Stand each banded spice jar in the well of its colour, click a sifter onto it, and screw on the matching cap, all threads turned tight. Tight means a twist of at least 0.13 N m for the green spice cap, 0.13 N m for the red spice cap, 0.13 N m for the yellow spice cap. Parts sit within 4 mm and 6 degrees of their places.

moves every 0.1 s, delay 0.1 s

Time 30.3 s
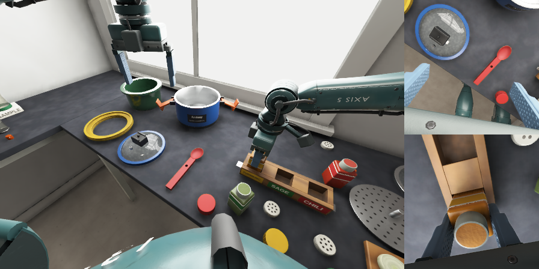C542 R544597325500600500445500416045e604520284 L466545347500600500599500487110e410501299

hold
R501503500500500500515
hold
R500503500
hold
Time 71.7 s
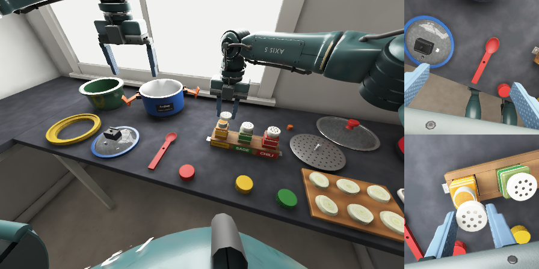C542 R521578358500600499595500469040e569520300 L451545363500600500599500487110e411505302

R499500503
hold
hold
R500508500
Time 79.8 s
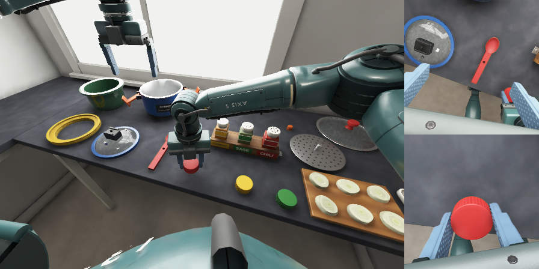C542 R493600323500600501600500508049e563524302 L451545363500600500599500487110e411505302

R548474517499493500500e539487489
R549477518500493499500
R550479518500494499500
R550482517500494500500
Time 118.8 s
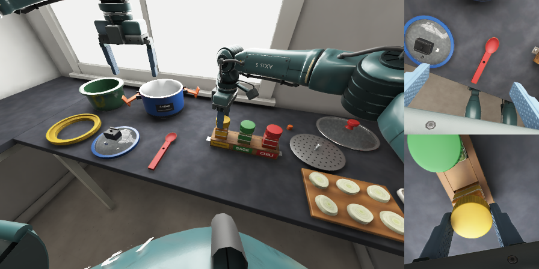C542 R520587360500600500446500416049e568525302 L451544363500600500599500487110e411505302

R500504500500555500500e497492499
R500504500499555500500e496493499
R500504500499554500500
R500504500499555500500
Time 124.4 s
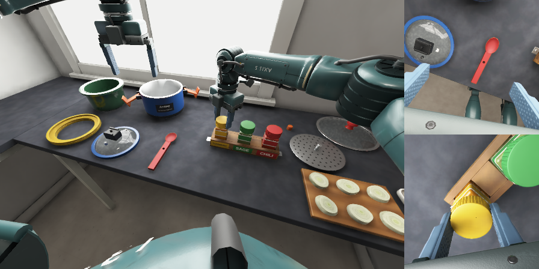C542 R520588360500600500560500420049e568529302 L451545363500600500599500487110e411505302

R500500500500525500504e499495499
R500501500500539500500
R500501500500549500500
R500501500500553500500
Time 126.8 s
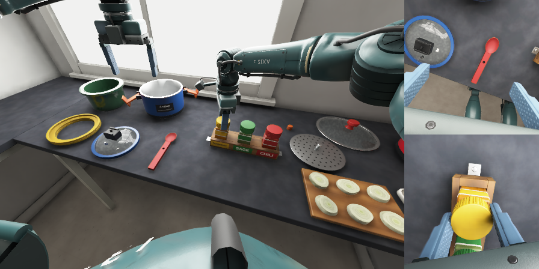C542 R520589360500600501499499600049e563518300 L451545363500600500599500487110e411505302

hold
R500502500499501500515
hold
hold
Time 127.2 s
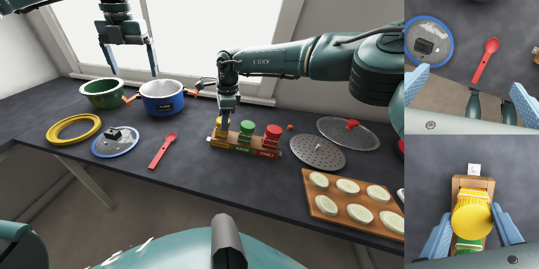C542 R520589360500600500499500600055e563518300 L451545363500600500599500487110e411505302

R501500501500501500500
hold
hold
hold
R500493499
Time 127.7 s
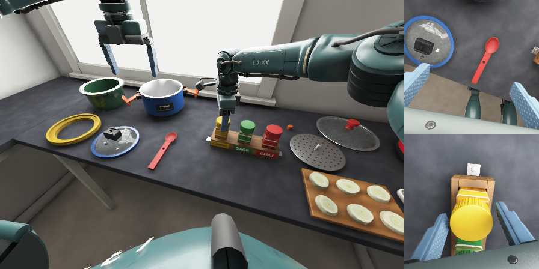C542 R520589360500600500500500600064e563518300 L451545363500600500599500487110e411505302

R500485498
R498474494
R496466488
R494461481
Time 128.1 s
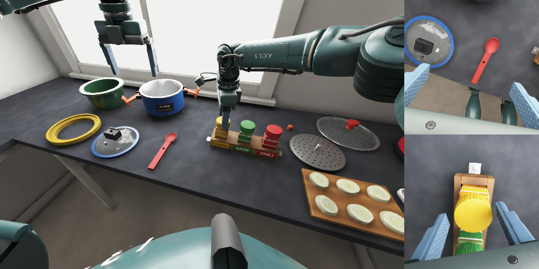C542 R520583359500600500501500600064e564515299 L451545363500600500599500487110e411505302

R492461475500500500516
R492465474
R493471475
R494480480
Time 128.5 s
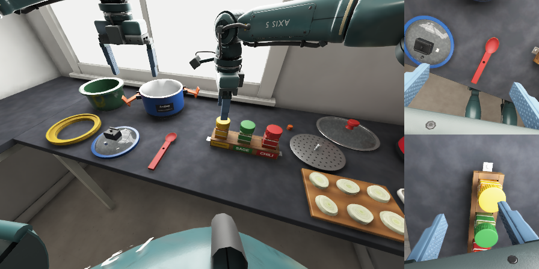C542 R516567349500600501501499600075e567504294 L451545363500600500599500487110e411505302

R496488486
R498496493
R499499498
hold
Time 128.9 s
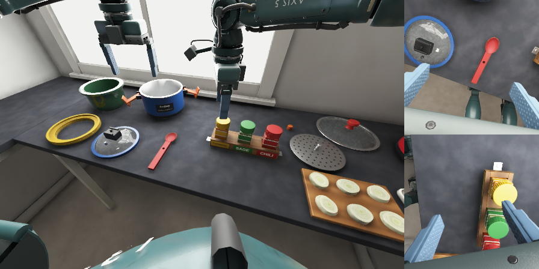C542 R515561343500600500501500600080e568499291 L451545363500600500599500487110e411505302

hold
hold
hold
hold
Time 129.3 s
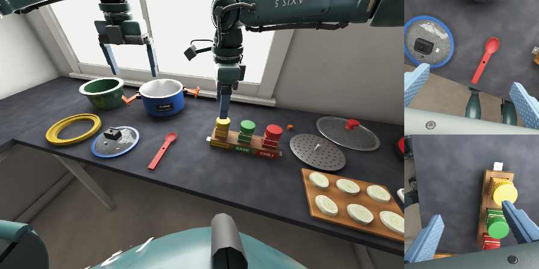C542 R514561343500600500501500600080e568499291 L451545363500600500599500487110e411505302

hold
hold
hold
hold
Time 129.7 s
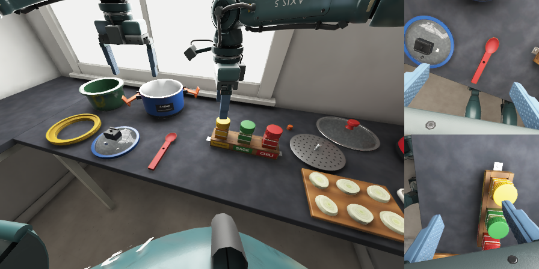C542 R514561343500600500501500600080e568499291 L451545363500600500599500487110e411505302

done
